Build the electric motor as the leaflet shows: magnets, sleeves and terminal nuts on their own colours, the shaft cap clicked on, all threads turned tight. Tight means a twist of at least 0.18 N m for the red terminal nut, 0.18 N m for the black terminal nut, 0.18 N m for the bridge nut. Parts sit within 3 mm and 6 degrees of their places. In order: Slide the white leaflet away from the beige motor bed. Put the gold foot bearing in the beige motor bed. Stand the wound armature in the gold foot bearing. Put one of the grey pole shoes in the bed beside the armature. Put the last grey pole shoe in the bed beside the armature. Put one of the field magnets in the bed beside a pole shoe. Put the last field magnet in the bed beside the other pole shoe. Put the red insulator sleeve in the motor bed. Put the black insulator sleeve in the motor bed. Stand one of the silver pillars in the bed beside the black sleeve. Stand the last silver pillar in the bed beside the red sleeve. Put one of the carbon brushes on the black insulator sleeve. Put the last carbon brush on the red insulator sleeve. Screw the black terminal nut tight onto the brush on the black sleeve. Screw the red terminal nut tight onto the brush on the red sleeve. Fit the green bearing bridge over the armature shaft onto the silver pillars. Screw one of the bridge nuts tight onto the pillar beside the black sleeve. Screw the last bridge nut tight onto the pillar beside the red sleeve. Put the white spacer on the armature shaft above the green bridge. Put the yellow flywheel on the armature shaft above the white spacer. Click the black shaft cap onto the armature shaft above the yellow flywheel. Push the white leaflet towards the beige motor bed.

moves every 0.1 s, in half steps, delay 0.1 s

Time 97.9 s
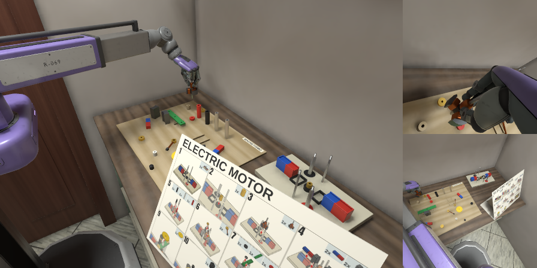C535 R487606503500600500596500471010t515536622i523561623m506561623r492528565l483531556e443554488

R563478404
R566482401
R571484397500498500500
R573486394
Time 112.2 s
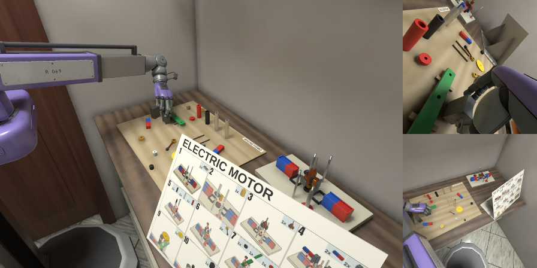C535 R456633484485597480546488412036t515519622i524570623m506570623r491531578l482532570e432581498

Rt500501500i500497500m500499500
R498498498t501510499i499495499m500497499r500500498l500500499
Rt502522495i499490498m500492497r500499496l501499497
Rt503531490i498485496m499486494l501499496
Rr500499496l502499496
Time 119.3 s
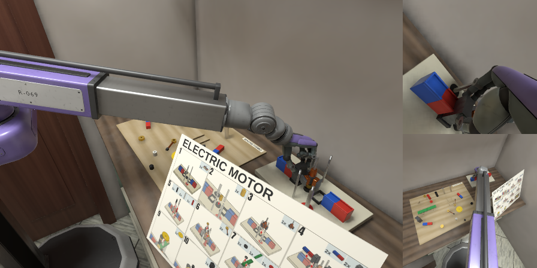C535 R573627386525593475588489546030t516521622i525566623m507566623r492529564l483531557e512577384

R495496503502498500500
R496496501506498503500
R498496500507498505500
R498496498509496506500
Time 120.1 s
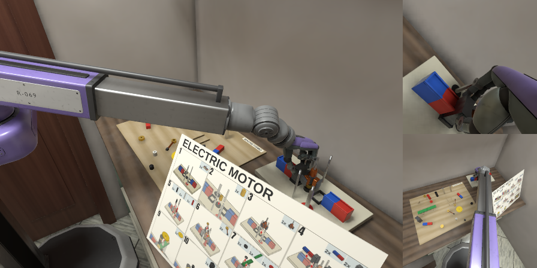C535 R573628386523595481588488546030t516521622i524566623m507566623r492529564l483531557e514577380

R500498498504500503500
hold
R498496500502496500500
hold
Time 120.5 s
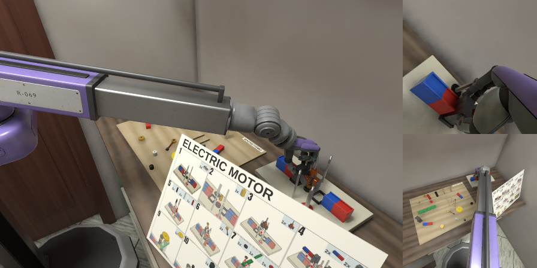C535 R573628385521596482589489544030t516521622i525566623m507566623r492529564l483531557e515578380

hold
hold
R496498499
R496504499t503525492i497488497m499490496
Rt501509498i499496499m500496499
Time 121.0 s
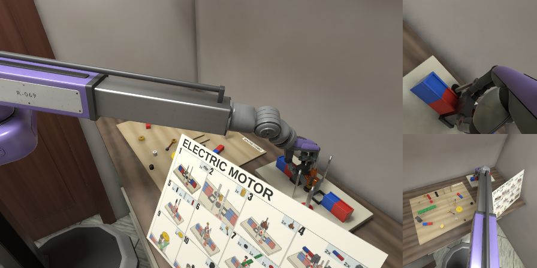C535 R573628385521596483589489545030t516521622i524566623m507566623r492529564l483531557e515578380

R498500500t500499500i501500500m500501500r500500501
R498498500500498500500i501500500r500500499
Rt500499500i500501500r500500499
Rm500500499r500500499
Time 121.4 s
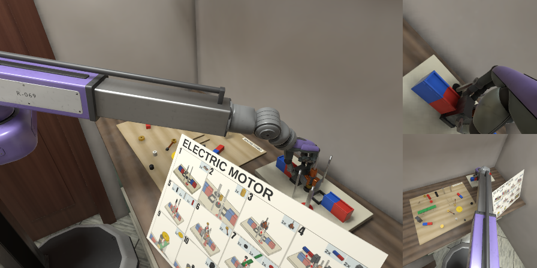C535 R573629385521596483588489545034t515519622i525568623m507569623r492529565l483531557e515578380

Rt501497500i500502500m500503500
Rt500495500i500508500m500508500r500500503l500499504
Rt500497500i499508500m499508500r499501506l500500504
Rt499501500m499505500l500500509
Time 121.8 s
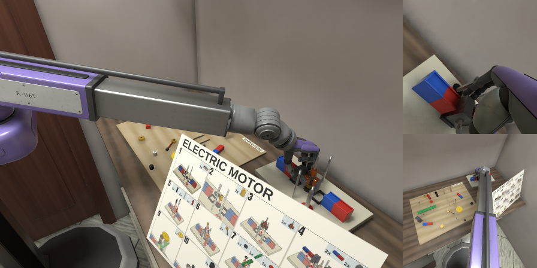C535 R573629385521596483588489546043t516515622i525573623m507574623r492529567l483531559e515578379

Rt499503500l500500505
Rr500501503l500500506
R498484502t500502500r500501503l500500505
R498458502r500501503
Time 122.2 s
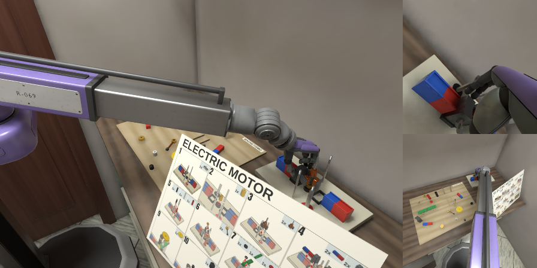C535 R573629385521596483588489546044t515518622i524577623m506577623r492530573l482531565e515579379

R495430503r499501503l500501502
R491414506r500500502l500501502
R481406517r500500502
R467406532502498502500l500501502
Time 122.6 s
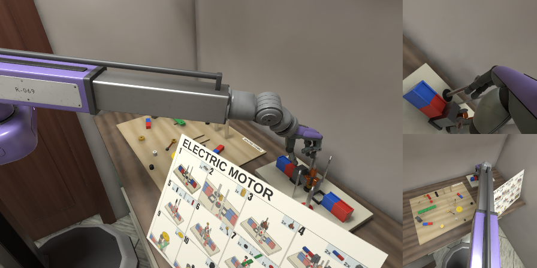C535 R572616386521596483588489546044t515518622i524577623m506577623r491531577l482531569e514569380

R449418553502496502500
R429442574501494504500
R414466589501494504500
R406482598503494505500
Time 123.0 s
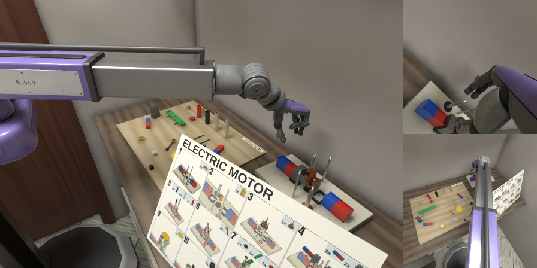C535 R562603397520597484587490548044t515518622i524577623m506577623r492531578l482532570e506556387

R414494587501494504500
R432500566501494504500
R460500541
R480500519
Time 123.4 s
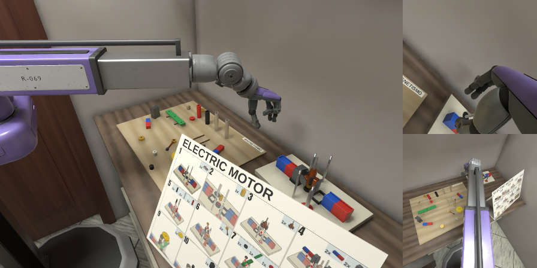C535 R547602412519597485586491551044t515518622i524577623m506577623r492531578l482532570e492554400

hold
hold
hold
hold
hold
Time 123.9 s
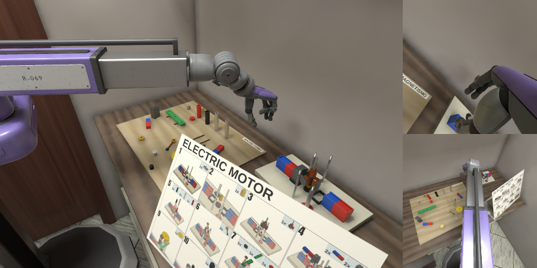C535 R546602414518597486586492551044t515518622i524577623m506577623r492531578l482532570e490554402

R500498498
hold
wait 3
B500495500
B500486500
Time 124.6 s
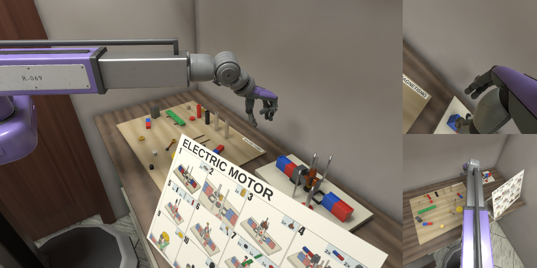C535 R546602414518597486586492551044t515518622i524577623m506577623r492531578l482532570e490554402

B500474500
B500464500
B501455500
B501447500
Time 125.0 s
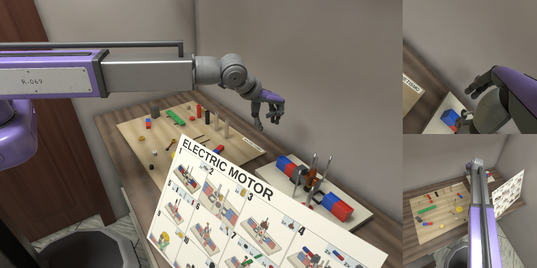C535 R551602406518597485586492551044t515518622i524577623m506577623r492531578l482532570e495554394

B501440500
B500435501
B500430501
B501428500
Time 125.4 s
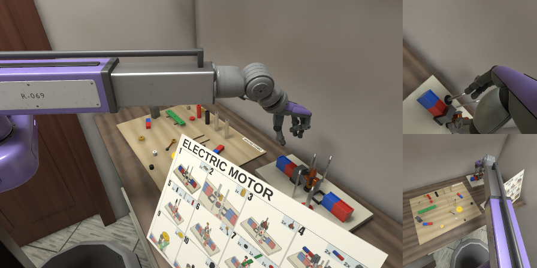C535 R563602386518597485586492551044t515518622i524577623m506577623r492531578l482532570e507554373

B501428500
B501429500
B500433500
B500438500
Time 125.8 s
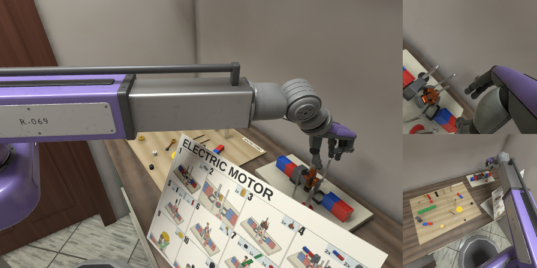C535 R579602361518597486585492551044t515518622i524577623m506577623r492531578l482532570e522554348

B500445500
B501452500
R498498502 B501462500
B500472500
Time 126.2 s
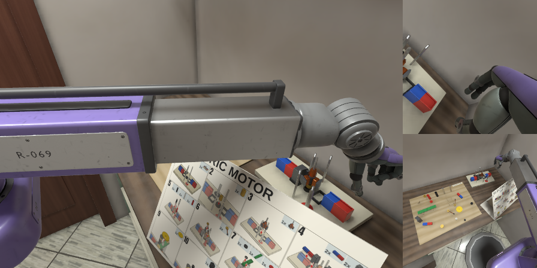C535 R591602340518597486585492551044t515518622i524577623m506577623r492531578l482532570e535554328

B500482500
hold
hold
hold
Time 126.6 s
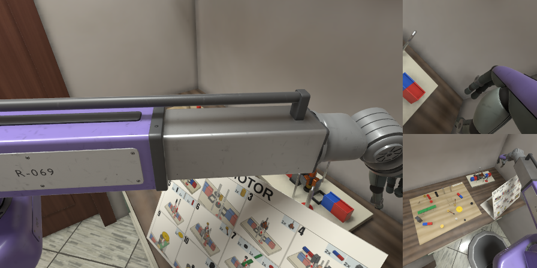C535 R595602333518597486585492551044t515518622i524577623m506577623r492531578l482532570e539554321

hold
R496498501m500499500
R477498522500498500500t500498500i500502500m500502500
R454498546500496502500
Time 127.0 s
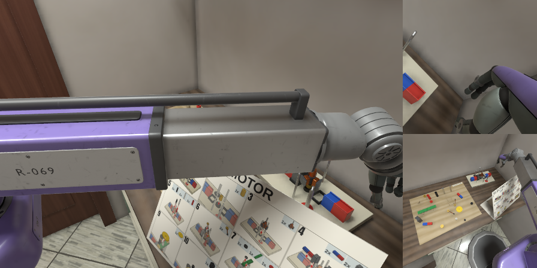C535 R595602334518597486585492551043t515518622i524577623m506577623r492531578l482532570e539554322

R442498560502496502500
R436498565501496504500
R429498574501494504500
R419498584501494504500
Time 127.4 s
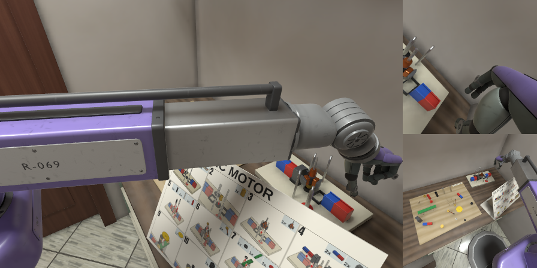C535 R586602344517598486584493553047t515517622i524578623m506579623r492531578l482532570e530553329

R408498594501494504500
R403500599501494504500
R403500601501492506500
R403500601501492506500
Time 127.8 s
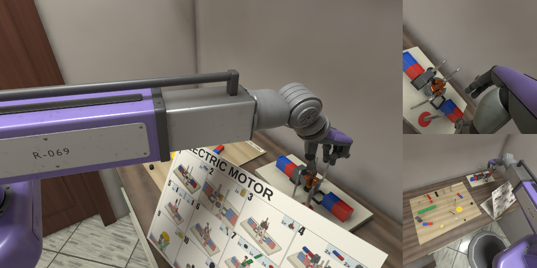C535 R569602361515598487582495556047t515517622i524578623m506579623r492531578l482532570e516553342

R405500600501492506500
R405500600503492505500
R406502598503492505500
R406502596501492506500
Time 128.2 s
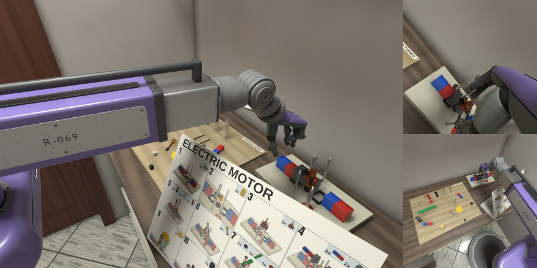C535 R551602381513598488580497560047t515517622i524578623m506579623r492531578l482532570e502552357

R406502596501492506500
R408500596501494506500
R408502596503494507500
R410502597503494507500
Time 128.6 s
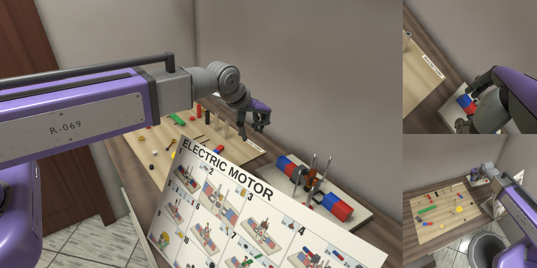C535 R533603400510599489577499564047t515517622i524578623m506579623r492531578l482532570e488552370

R410504595501492504500
R410504595501492504500
R411504593501492506500
R411504591501494506500
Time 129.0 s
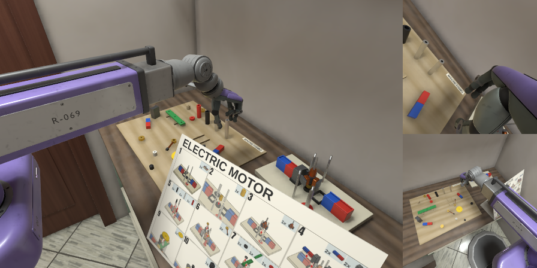C535 R516604418508599489574501567047t515517622i524578623m506579623r492531578l482532570e475552385

R411504593501494506500
R413506591501494504500
R413506591503494505500
R415506590503494505500
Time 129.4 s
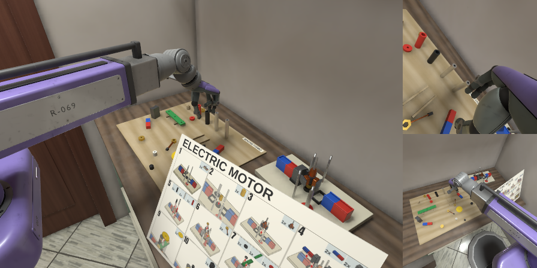C535 R499605436505599489571504570047t515517622i524578623m506579623r492531578l482532570e464553399

R416506588501494506500
R416508586501492506500
R416508586501492506500
R418510586501494504500
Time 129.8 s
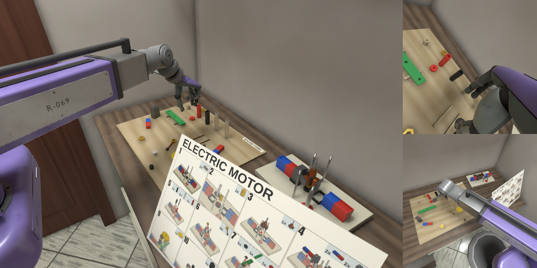C535 R482607453503599490568506573047t515517622i524578623m506579623r492531578l482532570e453554413

R421510584501494504500
R419514584501494504500
R419514582501494504500
R421518583501494504500
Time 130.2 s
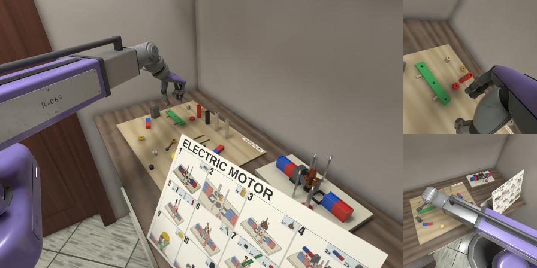C535 R467609470501599490565507576047t515517622i524578623m506579623r492531578l482532570e442556428

R424520579501494504500
R426524577501494506500
R429530574
R436536569501496504500
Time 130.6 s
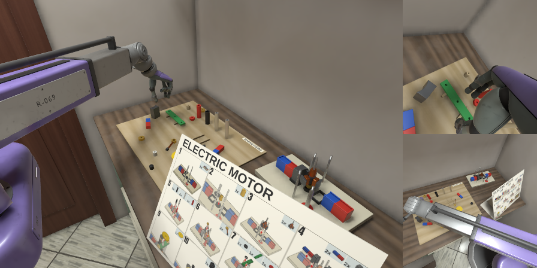C535 R452614486499599489562509578047t515517622i524578623m506579623r492531578l482532570e432559443

R449542551502496502500
R468540530
R486526511
R495510503
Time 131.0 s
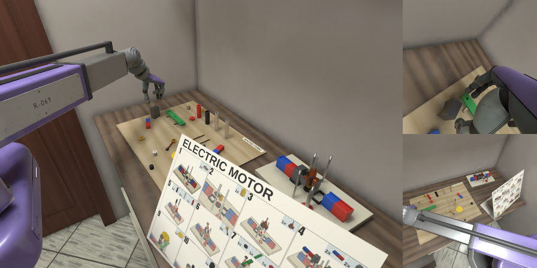C535 R441621497497599489560510579047t515517622i524578623m506579623r492531578l482532570e424565453

hold
hold
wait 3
R501496496
hold
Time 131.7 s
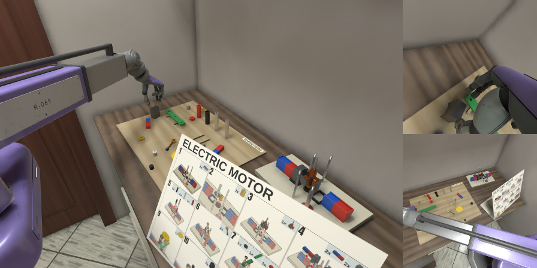C535 R441623497497599490560510579047t515517622i524578623m506579623r492531578l482532570e424567453

hold
hold
R502518498
R502536498500500502500t500502500m500498500
R502546498t500506500i500496500m500495500
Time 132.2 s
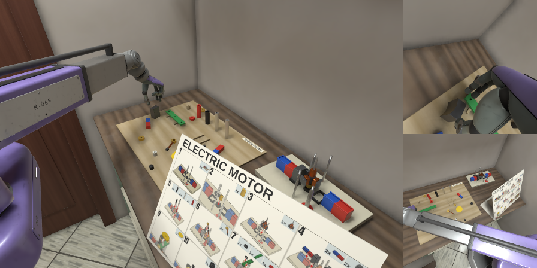C535 R441624497497599490560510579047t515517622i524578623m506579623r492531578l482532570e424567453

R500538498m500495500
R500524498i500495500m500494500
Rt500499500i500494500m500494500
Ri500493500m500494500
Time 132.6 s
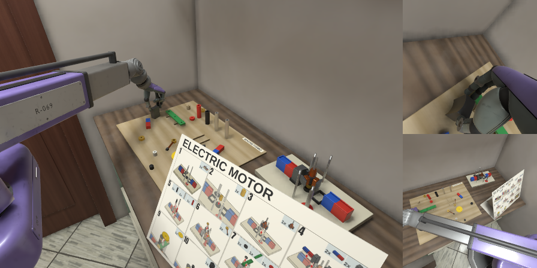C535 R441632497496599489560511579038t515521622i524574623m506573623r492531578l482532570e425574454

Ri500493500m500494500
Ri500493500m500499500
Rt501512497i499494499m500495498r500500498l501500499
Rt502525493i499490497m500490496r500499496l501500497
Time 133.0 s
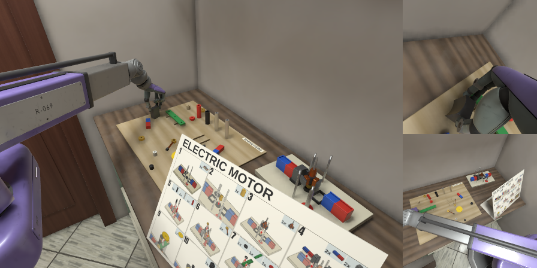C535 R441632497496599490560511579034t515519622i524568623m506568624r492531578l482532570e425574454

Rt503533488i498485496m499485494r500499496l502499496
Rt503531489r500499496l502499496
Rt503531489i498483496m499484494r500499496l502500496
Rr500499496l501500496
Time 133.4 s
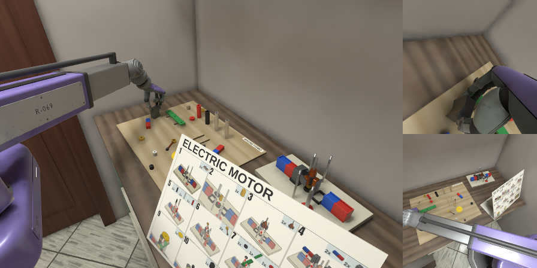C535 R441632497496599490560511579031t515522622i524567623m506567623r492530574l483531566e425574454

Rr500499496l501499496
Rr500499496l500499496
Rr500499496
Rt504531489m499485494r500499496l500500498
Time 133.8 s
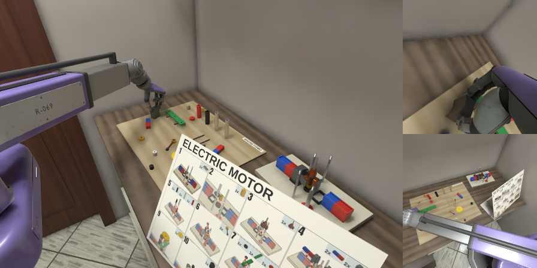C535 R441632497496599490560511579031t515522622i524567623m506567623r492529570l483530560e425574454

R500484498r500500496l501501498
R500460498
R500432498
R503412496r500500497
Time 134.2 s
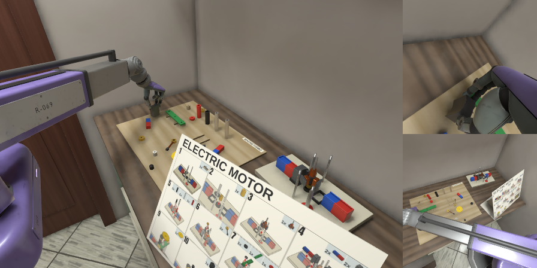C535 R441628497496599490560511579031t515522622i524567623m506567623r492529566l484531557e425572453

R505404493
R508400491
R513398486
R520394479500502500500
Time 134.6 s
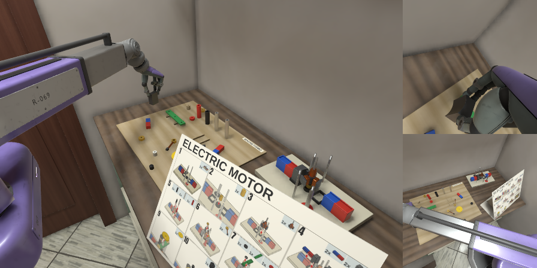C535 R442610496496599490560511579031t515522622i524567623m506567623r492529565l484531557e425558452

R535400464
R555414445500506500500
R577438427500508500500
R594468412498510500500
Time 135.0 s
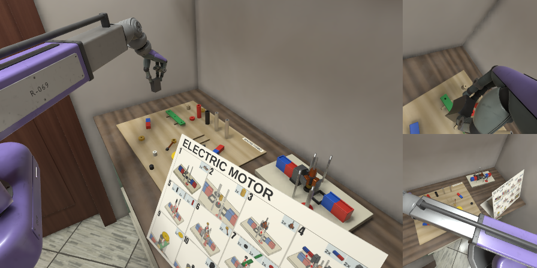C535 R450593489496599490562510578031t515522622i524567623m506567623r492529565l484531557e430542447

R604488402498508500500
R607496400500510500500
R610498397500510500500
R607496398500510500500
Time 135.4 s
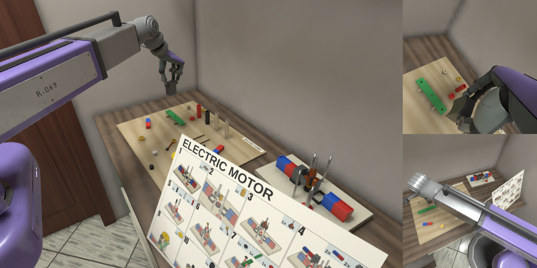C535 R470591471495599490567511574031t515522622i524567623m506567623r492529565l484531557e445539432

R607496398498510498500
R607496400498510498500
R607496400498510498500
R607496398500510500500
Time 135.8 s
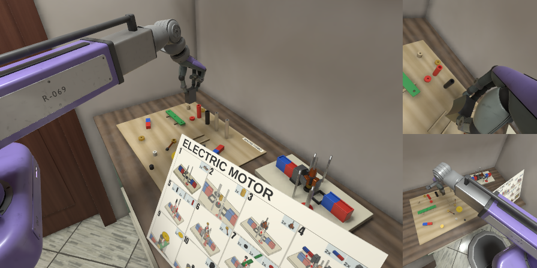C535 R490591452494599490571511569031t515522622i524567623m506567623r492529565l484531557e460540415

R608496397500510500500
R607496398500510500500
R605496400498510498500
R605496400498510498500
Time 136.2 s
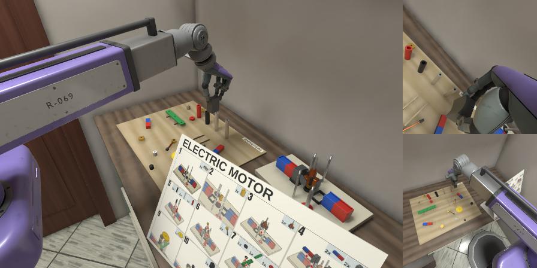C535 R511591433493599491575511565031t515522622i524567623m506567623r492529565l484531557e477540400

R605496398498510498500
R610496397500510500500
R607496398500510500500
R607496400500510500500
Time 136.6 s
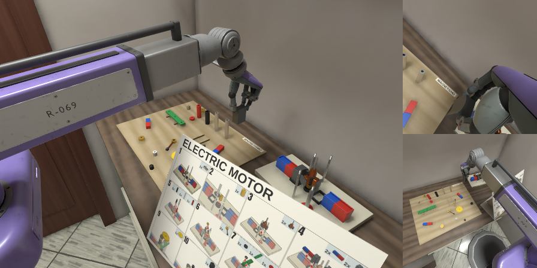C535 R531591414493599492579511560031t515522622i524567623m506567623r492529565l484531557e493540385

R605496400498510498500
R605496400498512498500
R605496398498512498500
R605496398500510500500
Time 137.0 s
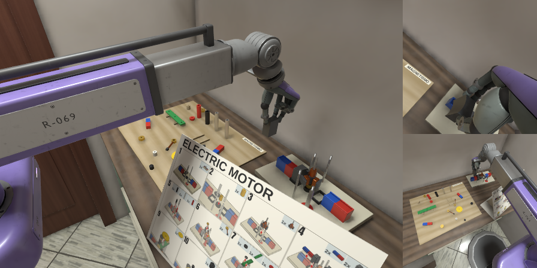C535 R552591395492599492584511554031t515522622i524567623m506567623r492529565l484531557e510540371

R607496398500510500500
R605498400498510498500
R597518409498510498500
R580548422498508498500i497482495
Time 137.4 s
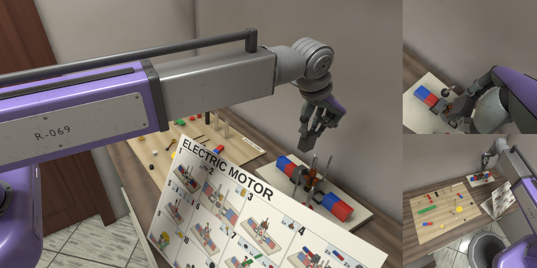C535 R572591376492599492587511548031t515522622i524567623m506567623r492529565l484531557e528540357

R560578442
R537594464500504498500
R518592481
R503576493
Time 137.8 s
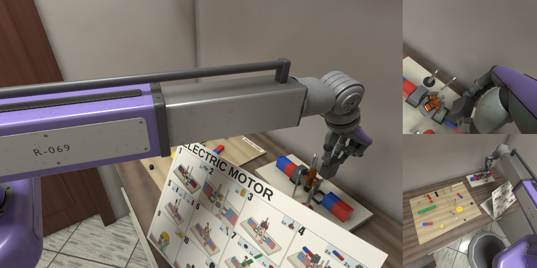C535 R584607366492599493588511545030t515521622i524567623m506567623r492529565l484531557e540551348

R498550498
R498522500
R498504500
hold
